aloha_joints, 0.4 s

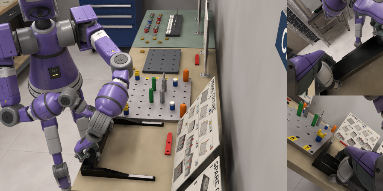R joints 36 11 -57 115 19 -69 6, 336 139 2, 8 14 -99, 51 85 16, 42, tips 15 22 124, 24 79 125, 6 79 125, -10 41 58. L joints 93 17 -96 59 112 -71 -86, 508 38 3, 9 15 -99, 51 84 17, 42, tips 15 -16 125, 24 -74 125, 6 -74 125, -10 -41 57. Torso joints 495. Base. Camera 1477 -72 924, -78 29 -55, 38 92 -6
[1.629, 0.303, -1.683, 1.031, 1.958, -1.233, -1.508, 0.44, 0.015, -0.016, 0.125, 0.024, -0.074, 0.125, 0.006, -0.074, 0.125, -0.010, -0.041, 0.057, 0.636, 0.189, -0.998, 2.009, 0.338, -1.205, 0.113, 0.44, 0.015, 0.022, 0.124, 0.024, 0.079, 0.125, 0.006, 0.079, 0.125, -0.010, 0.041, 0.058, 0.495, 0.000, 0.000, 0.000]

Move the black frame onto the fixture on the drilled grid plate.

[1.736, 0.328, -1.661, 1.138, 1.970, -1.262, -1.329, 0.29, 0.020, -0.062, 0.108, 0.021, -0.050, 0.118, 0.006, -0.051, 0.116, -0.011, -0.043, 0.055, 0.724, 0.243, -0.926, 2.183, 0.508, -1.356, 0.097, 0.29, 0.020, 0.063, 0.106, 0.022, 0.056, 0.120, 0.005, 0.057, 0.118, -0.010, 0.042, 0.056, 0.496, 0.000, 0.000, 0.000]
